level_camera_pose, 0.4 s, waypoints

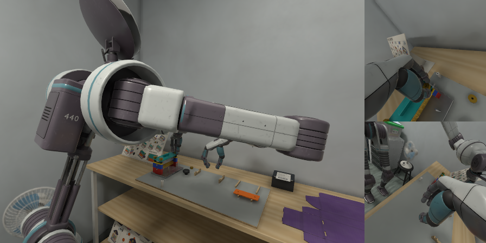R 182 373 970, 0 100 0, -94 0 35, 31, tips 21 32 153, 34 83 155, 9 84 154. L -32 411 1313, -2 100 2, 45 3 -89, 16, tips 22 -39 154, 34 -75 155, 9 -74 155. Camera 550, 1 14 99, 100 -4 0
R545593492500600500406500535031t500500500i500500500m500500500 L492603578498600502545503411016t500500500i500500500m500500500

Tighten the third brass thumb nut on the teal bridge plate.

Rt501500500 L492603578499600503511503401001t502473491i497516495m499511495
